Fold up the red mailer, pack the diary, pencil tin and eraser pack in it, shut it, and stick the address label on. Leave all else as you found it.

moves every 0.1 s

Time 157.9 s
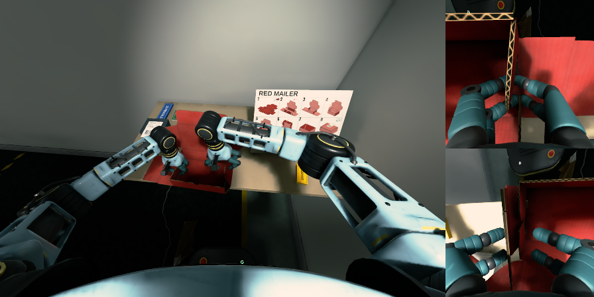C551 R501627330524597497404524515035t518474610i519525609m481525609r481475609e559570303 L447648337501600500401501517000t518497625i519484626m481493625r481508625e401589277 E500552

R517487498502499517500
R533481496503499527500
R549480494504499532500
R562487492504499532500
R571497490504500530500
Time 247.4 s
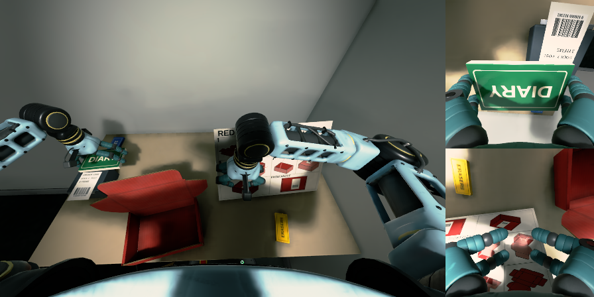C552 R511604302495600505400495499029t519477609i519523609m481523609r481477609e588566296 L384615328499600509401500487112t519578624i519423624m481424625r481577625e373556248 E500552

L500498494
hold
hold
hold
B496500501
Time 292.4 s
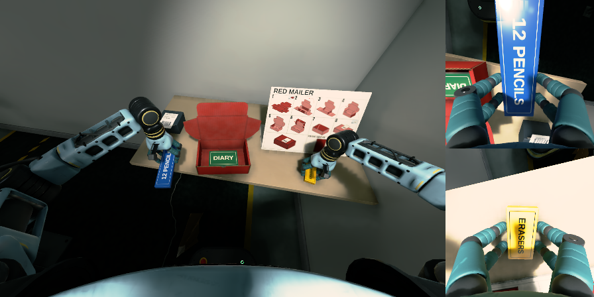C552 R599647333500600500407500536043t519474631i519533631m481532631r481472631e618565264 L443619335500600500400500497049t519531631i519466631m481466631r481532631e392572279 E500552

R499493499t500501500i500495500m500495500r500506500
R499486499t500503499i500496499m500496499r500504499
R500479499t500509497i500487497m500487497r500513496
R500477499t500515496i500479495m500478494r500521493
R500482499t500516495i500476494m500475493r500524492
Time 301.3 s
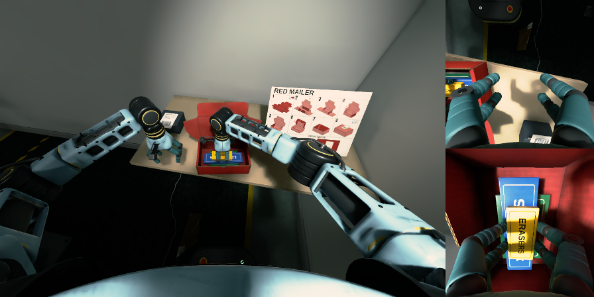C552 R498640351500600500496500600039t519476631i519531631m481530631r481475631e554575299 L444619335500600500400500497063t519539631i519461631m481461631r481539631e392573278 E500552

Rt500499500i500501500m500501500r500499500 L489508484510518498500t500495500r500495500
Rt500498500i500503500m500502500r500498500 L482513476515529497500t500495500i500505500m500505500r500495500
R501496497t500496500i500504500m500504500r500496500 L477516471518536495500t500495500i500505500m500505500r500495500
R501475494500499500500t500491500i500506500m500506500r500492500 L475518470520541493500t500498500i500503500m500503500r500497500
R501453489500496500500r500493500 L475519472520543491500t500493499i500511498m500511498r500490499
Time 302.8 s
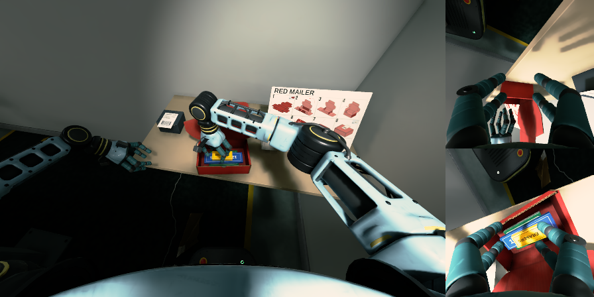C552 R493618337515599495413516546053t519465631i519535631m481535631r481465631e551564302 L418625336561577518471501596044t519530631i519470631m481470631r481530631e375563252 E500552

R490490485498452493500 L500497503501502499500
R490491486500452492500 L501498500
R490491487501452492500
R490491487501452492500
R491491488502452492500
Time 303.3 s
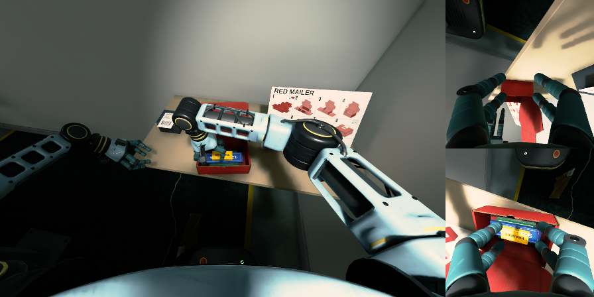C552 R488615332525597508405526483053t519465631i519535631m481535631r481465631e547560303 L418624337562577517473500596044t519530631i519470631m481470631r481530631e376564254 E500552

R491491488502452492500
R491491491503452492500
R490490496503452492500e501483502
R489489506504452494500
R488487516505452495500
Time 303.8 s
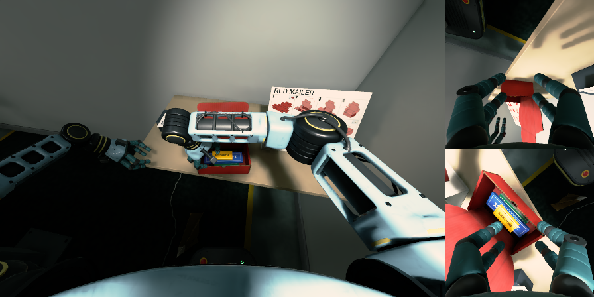C552 R484611331523593528438536430053t519465631i519535631m481535631r481465631e547555304 L418624337562577517473500596044t519530631i519470631m481470631r481530631e376564254 E500552

R487485525506452496500
R487484530507452497500
R488485530506456497500
R490487528506462498500
R492490522505470499500
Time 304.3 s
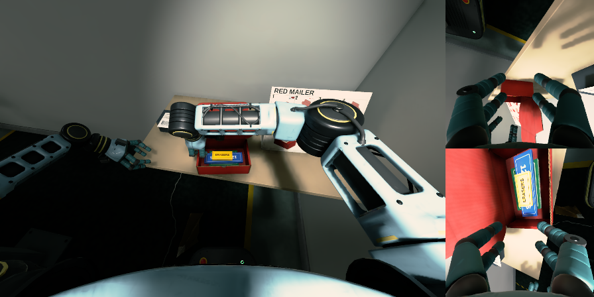C552 R478606342504590544492544410053t519465631i519535631m481535631r481465631e551550305 L418624337562577517473500596044t519530631i519470631m481470631r481530631e376564254 E500552

R494492517504478500500
R497494511503486500500
hold
hold
hold
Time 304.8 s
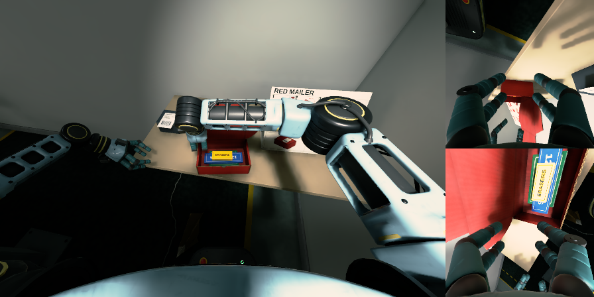C552 R476604347495588547511547412053t519465631i519535631m481535631r481465631e554549305 L418624337562577517473500596044t519530631i519470631m481470631r481530631e376564253 E500552

R501500499
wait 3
R502500498
R503500498
hold
hold
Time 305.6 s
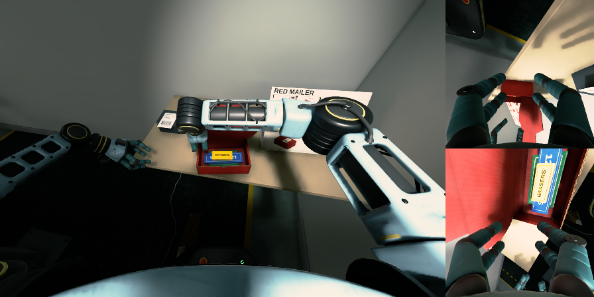C552 R477604347495588547511547412053t519465631i519535631m481535631r481465631e554549305 L418624337562577517473500596044t519530631i519470631m481470631r481530631e376564253 E500552

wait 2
R501498499 L501498499
R501493499e499492500 L501493499e500492502
R501485499e499484500 L501485499e500485502
R501476499e499477500 L501476499e500478501
R501469498e499474500 L501469498e500475500
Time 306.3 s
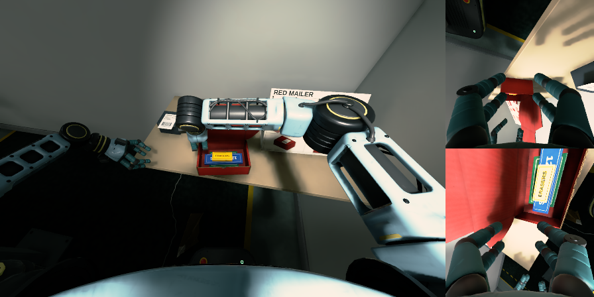C552 R477603347495588547510547412053t519465631i519535631m481535631r481465631e554548305 L418624337562577517473500596044t519530631i519470631m481470631r481530631e376563253 E500552

R501469498e499473500 L501469498e500474500
R501470499e499474500 L501470499e500474501
R501475499e499476500 L501475499e501477502
R501474499e499475500 L501474500e501476501
R501474499e499474500 L501474499e501475501
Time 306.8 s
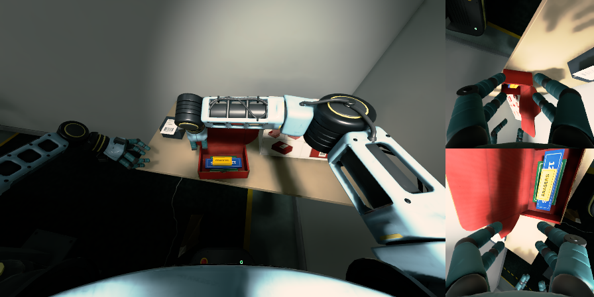C552 R477602347495588547510547412053t519465631i519535631m481535631r481465631e554548305 L418623337562577517473500596044t519530631i519470631m481470631r481530631e375562253 E500552

R501472499e499473500 L501471499e501474501
R501471499e499472500 L501470499e501473501
R501470499e499471500 L502470499e501472501
R502472499e499472500 L501472499e501472502
R502478499e499475500 L501478499e501475502
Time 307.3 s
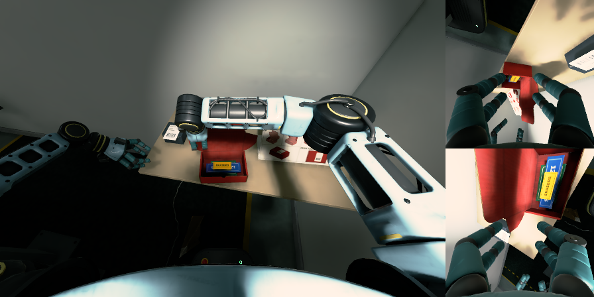C552 R477602347495588547511547412053t519465631i519535631m481535631r481465631e554547305 L418623337562577517473500596044t519530631i519470631m481470631r481530631e376561253 E500552

hold
hold
hold
hold
B501499500
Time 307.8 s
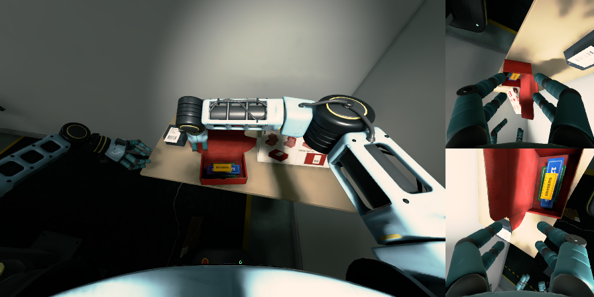C552 R477604347495588547511547412053t519465631i519535631m481535631r481465631e554548305 L418624337562577517473500596044t519530631i519470631m481470631r481530631e376563254 E500552

B507495496
B519488489
R503500501 B531480482
B539475477
B540474476
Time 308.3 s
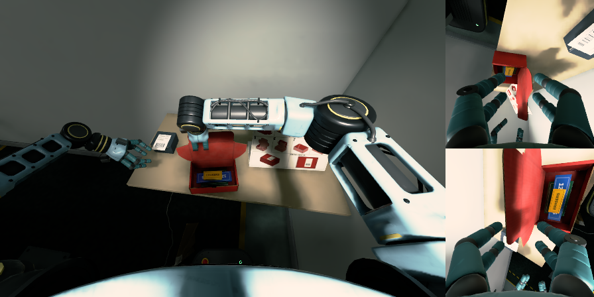C552 R478604347495588547510547412053t519465631i519535631m481535631r481465631e553548304 L418624338562577517473500596044t519530631i519470631m481470631r481530631e375563251 E500552

B535477479
B525483485
B512492493
L497497491
hold
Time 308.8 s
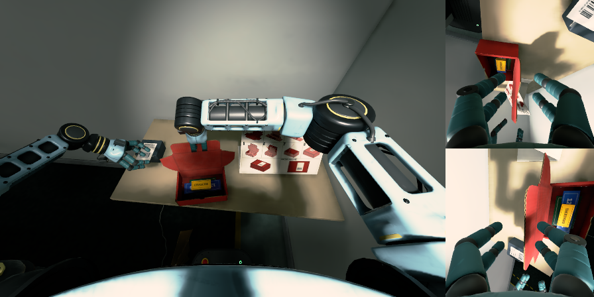C552 R476603346495588547511547413053t519465631i519535631m481535631r481465631e554548305 L417624336562577517473500596044t519530631i519470631m481470631r481530631e375562253 E500552

hold
hold
hold
hold
hold
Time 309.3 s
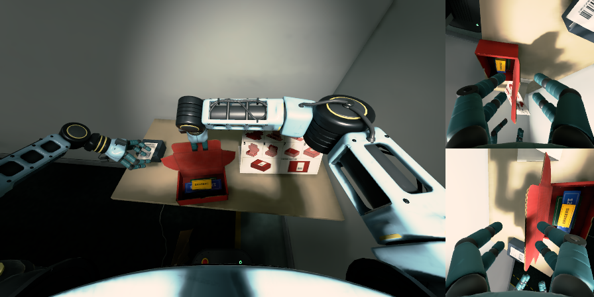C552 R477604347495588547510547412053t519465631i519535631m481535631r481465631e554548304 L418624337562577517473500596044t519530631i519470631m481470631r481530631e375563253 E500552

hold
hold
hold
hold
hold
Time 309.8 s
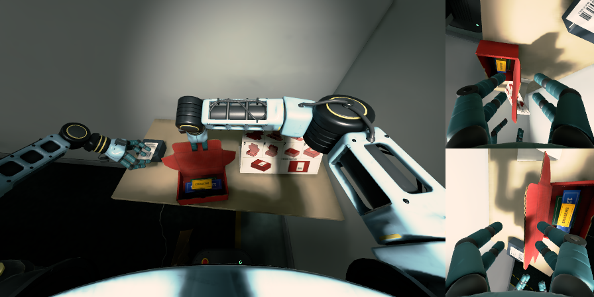C552 R477603347495588547511547412053t519465631i519535631m481535631r481465631e554548305 L418624337562577517473500596044t519530631i519470631m481470631r481530631e376563254 E500552

hold
Re499508500 Le501502501
Re499524499
Re498539497
Re496549494
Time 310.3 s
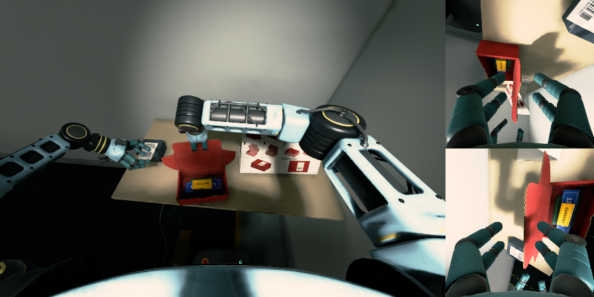C552 R477603347495588547511547412053t519465631i519535631m481535631r481465631e555553305 L418624337562577517473500596044t519530631i519470631m481470631r481530631e376563254 E500552

Re494552490
Re489551487
Re489541487
R502500499
R502500499
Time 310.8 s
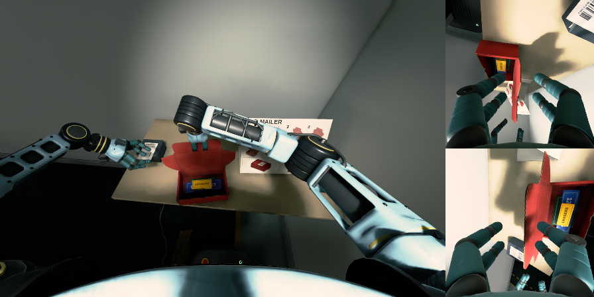C552 R477604347495588546511547412053t519465631i519535631m481535631r481465631e552571301 L418624337562577517473500596044t519530631i519470631m481470631r481530631e376563253 E500552

hold
hold
hold
R501505498t500511500i500489500m500489500r500511500
R502511497t500512500i500488500m500488500r500512500
R503517497t500505500i500495500m500496500r500505500
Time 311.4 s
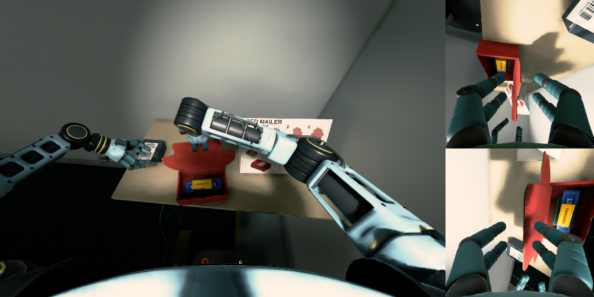C552 R477604347495588547511547413043t519471631i519530631m481530632r481470631e552573300 L418624337562577517473500596044t519530631i519470631m481470631r481530631e376563253 E500552

R503519497501500501500t500505499i500492498m500492498r500508498
R503518497t500503500i500496500m500496500r500504500
R502515497t500506499i500491498m500490498r500509498
R502512497501499500500t500501500i500499500m500499500r500501500
R502509497
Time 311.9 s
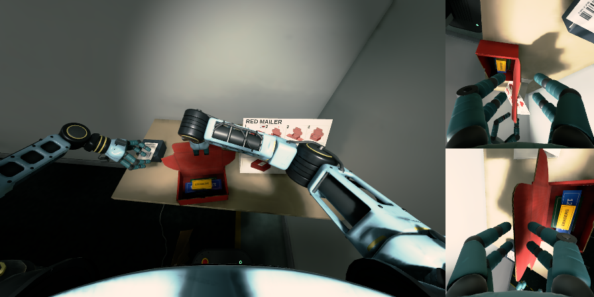C552 R477611346494588548510548413024t519479630i519520630m481519630r481480630e553576299 L418624337562577517473500596044t519530631i519470631m481470631r481530631e376563253 E500552

Ri500502501r500497501
hold
R501500499
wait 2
Rt500504500i500495500m500496500r500505500 Lt500497499i500504499m500504499r500496499
Lt500488497i500517496m500517496r500482496
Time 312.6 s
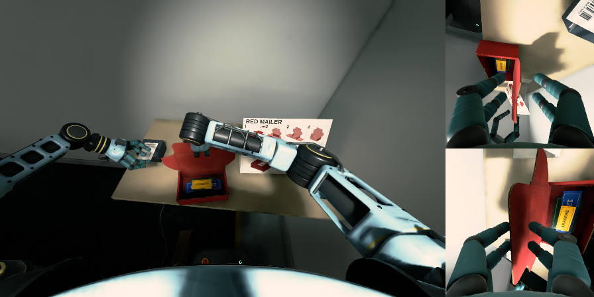C552 R477613346494587548511548413025t519479631i519521631m481521631r481479631e554577299 L418624337562577517473500596043t519530631i519471631m481470631r481530631e376563253 E500552

Ri500495500m500496500r500505500 Lt500497499i500505499m500505499r500495499
Rt500504500i500495500m500496500r500505500 Lt500488497i500518495m500518495r500482495
Ri500495500m500496500r500505500 Lt500502502i500495502m500496502r500505502
Rt500504500i500495500m500496500r500505500 Lt500503502m500494502r500506502
Rt500504500i500495500m500496500r500505500
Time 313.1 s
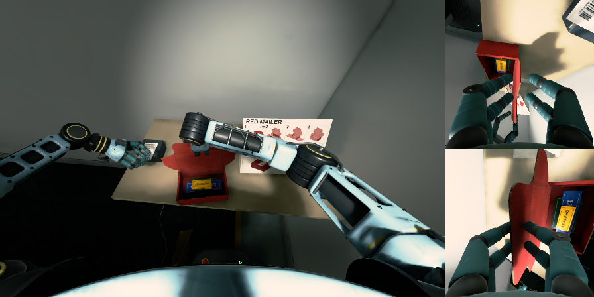C552 R477613346494587548511548413012t519485631i519513631m481515631r481486631e554577299 L418624337562577517473500596027t519523631i519479630m481480630r481521630e376563253 E500552

Ri500495500m500496500r500505500
Rt500504500i500495500m500496500r500505500
Rt500504500i500495500m500496500r500505500
Rt500504501i500501500m500496501r500500499
Rt500499500i500501499m500496500r500500499
Rt500501500i500497499m500499500r500503499
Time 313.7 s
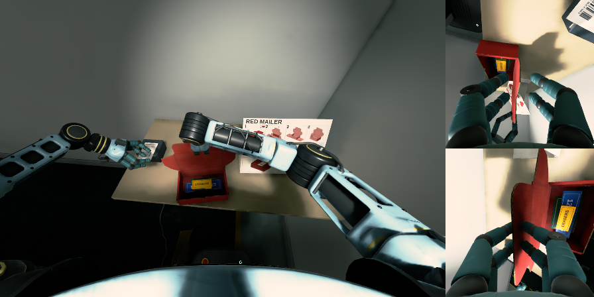C552 R477613346494587548511548413004t519489631i519510631m481509631r481489631e554577299 L418624337562577517473500596034t519525631i519475631m481475631r481525631e376563254 E500552

Rt500511495i500482492m500486492r500519492
Rt500521489i500470482m500473482r500532481
Rt500525483i500463472m500465473r500538471
Rt500524485m500466475r500537473
Ri500465473
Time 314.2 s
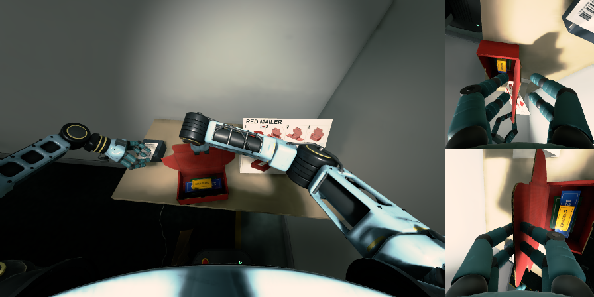C552 R477613346494588548511548413000t519493630i519506630m481506630r481493631e554577298 L418624337562577517473500596034t519525631i519475631m481475631r481525631e376563253 E500552

Ri500465474r500536473
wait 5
R502500493506500501500
R504503482515500502500
R505506474524500503500
R505509472529500504500
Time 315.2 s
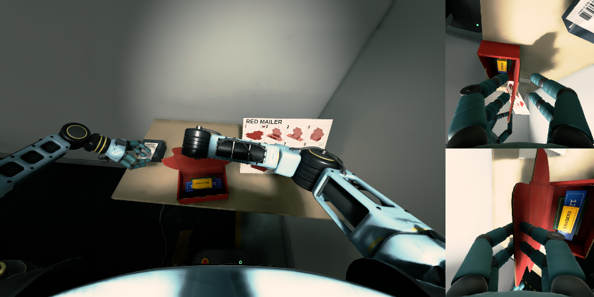C552 R478614342493581558510558419000t519493630i519506630m481506630r481493631e557579297 L418624337562577517473500596034t519525631i519475631m481475631r481525631e376563253 E500552

R504512476531500504500
R503515480532500504500
R502518485532500504500
R501521489532500504500
R501523494531500504500
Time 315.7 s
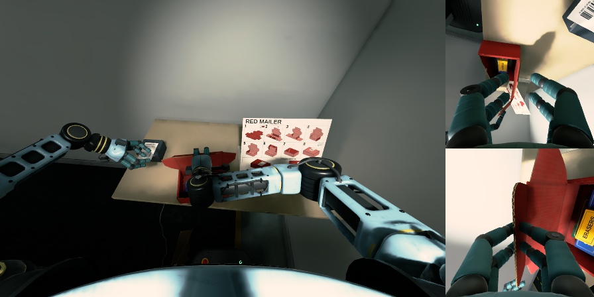C551 R479619336489545588505589455000t519493630i519505630m481505629r481493631e560585295 L417624338562577517473500596034t519525631i519475631m481475631r481525631e375563255 E500552

R500524498531500504500
R500525500532499504500
R500527502532499504500
R499528505532499503500
R499529508532500503500
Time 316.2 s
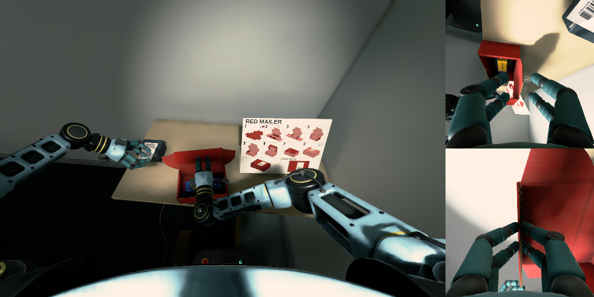C552 R479627337488503599500600497000t519494629i519506630m481507630r481494630e555592290 L417624338562577517473500596034t519525631i519475631m481475631r481525631e375563254 E500552

R498524508526499503500t500521487i500464472m500466474r500534475
R499516505517499502500
hold
Rt500520488i500463471m500465472r500533476
hold
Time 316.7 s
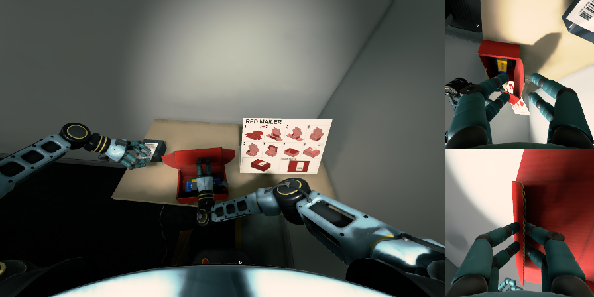C552 R478631339487483598497598517000t519495628i519507631m481507631r481495629e547596285 L417624338562577517473500596034t519525631i519475631m481475631r481525631e376563254 E500552

hold
L505500500
L511502502
R501497497493500499500 L517504503
R502488493482501498500t500519489i500463470m500464471r500532477 L521504504
R502478491472501496500 L523504504501499500500
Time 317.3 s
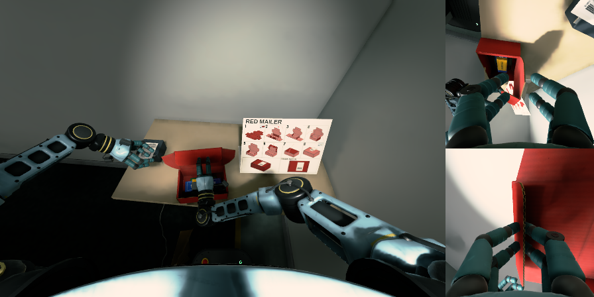C552 R478631338487489599498599511000t519495628i519507631m481507631r481495629e550595286 L421625339562577517473500596034t519525631i519475631m481475631r481525631e376565255 E500552

R502472490466500496500 L524504504
R502473491470499496500 L520503502
L514502501
R501490496
hold
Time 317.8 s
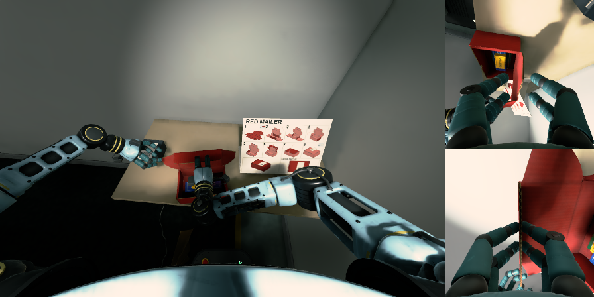C552 R479623335487524596503597477000t519494629i519507631m481507630r481494630e559590290 L428627340562577518472500596034t519525631i519475631m481475631r481525631e377566257 E500552

hold
R501498499500500500500
hold
hold
hold
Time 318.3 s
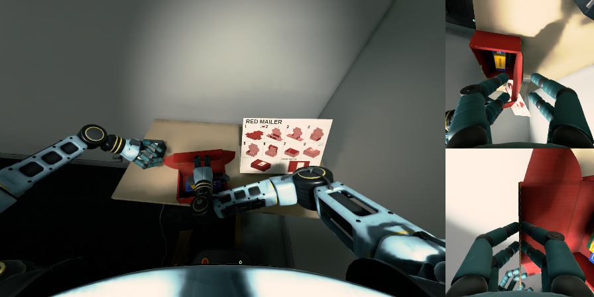C552 R479623335487524596503597476000t519494629i519507631m481507630r481494630e559590291 L428627340562577518472500596034t519525631i519475631m481475631r481525631e378567257 E500552

R502496499495500499500t500515492i500470479m500471480r500526484
R502492499489500499500t500505498i500489495m500489495r500509496e503492506
R502489499485500498500t500499500i500501500m500501500r500499500
R501489499484500498500t500497500i500503500m500503500r500497500
R501491499488500498500t500496500i500505500m500505500r500496500
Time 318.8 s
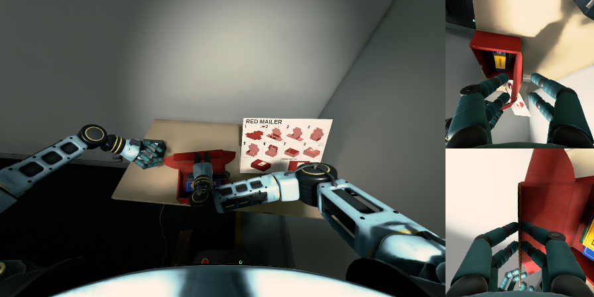C552 R479621335488537592505593463001t519492629i519509631m481509631r481492631e560588292 L428627340562576518472500596034t519525631i519475631m481475631r481525631e378567257 E500552

R502493496492500499500t500483501i500517500m500517500r500483500
R509486485492499501500t500485501i500516500
R519478475488499502500i500511500m500511500r500488500
R537479479482497506500t500496501
R554486492478496509500
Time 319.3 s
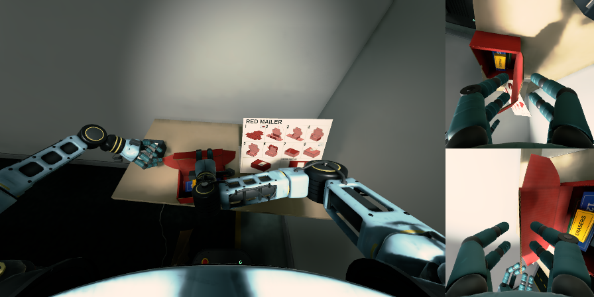C552 R484615329486551585504586449033t519476631i519525631m481525631r481476631e567586293 L428627340562576518472500596034t519525631i519475631m481475631r481525631e378567257 E500552

R566495506476495512500
R571500514476495513500
R571503518475494514500
R568505520473494515500
R557508524470493517500
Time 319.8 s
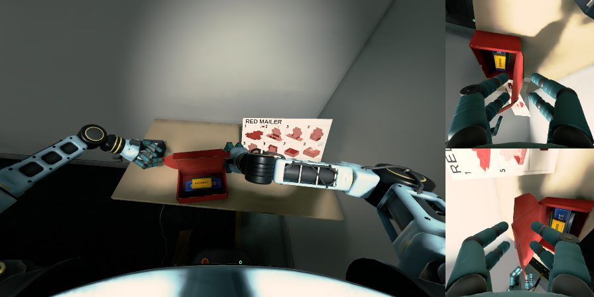C552 R508616333470573561497563423034t519475631i519525631m481525631r481475631e599577283 L428627340562576518472500596034t519525631i519475631m481475631r481525631e377567257 E500552

R544511528468493519500
R526515533467493520500
R511516536467494520500
R500516535470494519500
R495515530474495517500
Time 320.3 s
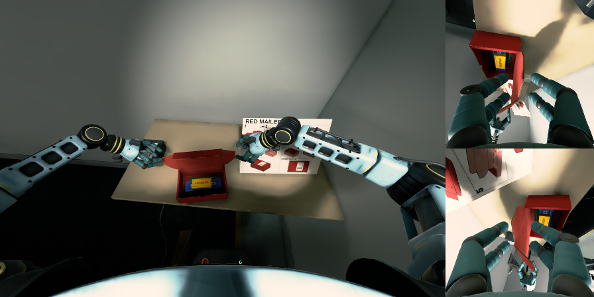C552 R518623345447582522494522403034t519475631i519525631m481525631r481475631e604571282 L428627340562577519472500596034t519525631i519475631m481475631r481525631e377567257 E500552

R494512522480496514500
R496510515485497510500
R498506508491498506500
hold
hold
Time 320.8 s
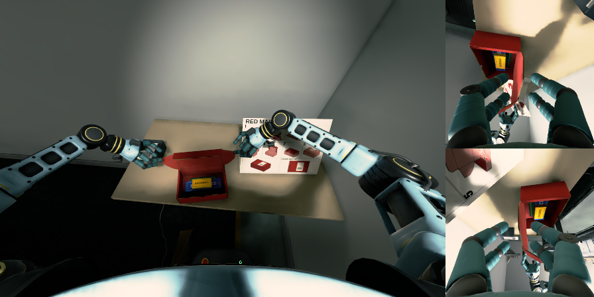C552 R516626351436577503497501400034t519475631i519525631m481525631r481475631e595575287 L428627340562577519472500596034t519525631i519475631m481475631r481525631e377566256 E500552

hold
hold
R494506498501501500500t500505500i500495500m500495500r500504500 L506506500501500500500t500495500i500505500m500504500r500495500
R488514497 L512514502502500500500
R483520496502501501500r500504500 L517520503t500499500i500501500m500501500r500499500
R481522496503500501500t500503499i500495499m500495499r500504500 L519522503503501501500t500494498i500510497m500509498r500490497
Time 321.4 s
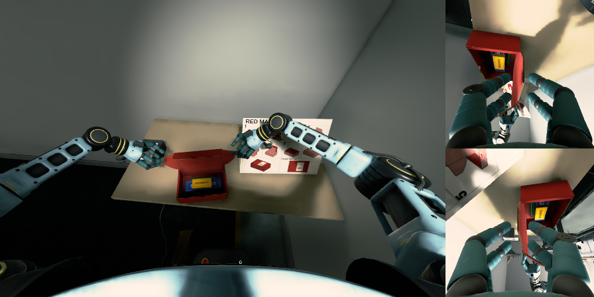C552 R513630351436576503497501400025t519479631i519521631m481521631r481478631e593577288 L431630340562576519472498596026t519521631i519479631m481478631r481521631e378569258 E500552

R483520497t500501500i500499500m500499500r500502500 L517520502t500499500i500501500m500502500r500499500
R485517496503500500500 L515517502
R489513497t500499500 L512513501502500500500m500498501
R492510497502501500500 L510510501e504504506
R495506498
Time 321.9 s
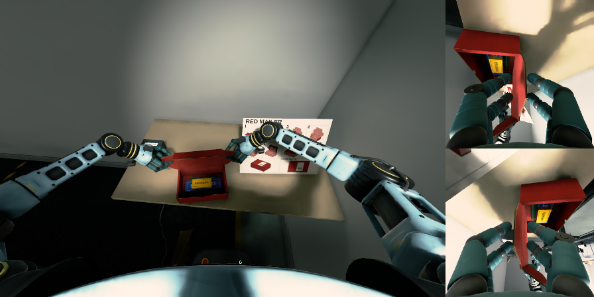C552 R508636350435576505497504400023t519480631i519520631m481520631r481480631e590580288 L436637342561576521473496596023t519520631i519480631m481481631r481519631e380573260 E500552

hold
hold
hold
hold
Rt500504500i500495500m500495500r500504500 Lt500495500i500505500m500505500r500495500
hold
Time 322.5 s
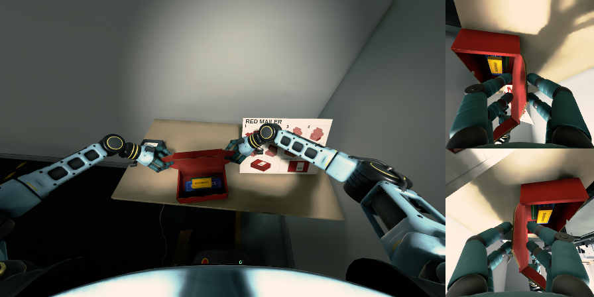C552 R507638350435576506496505400022t519481631i519519631m481519631r481481631e589581288 L437638342562576521473495596022t519519631i519481631m481481631r481519631e381572260 E500552

Rt500504500i500495500m500495500r500504500 Lt500495500
Rt500505500i500495500m500495500r500504500 Lt500495500i500505500m500505500r500495500
Ri500495500m500495500r500504500 Lt500495500i500505500m500505500r500495500
Rt500505500i500495500m500495500r500504500 Lt500499500i500505500m500505500r500495500
Rt500505500i500495500m500495500r500504500 Li500505500m500505500r500495500
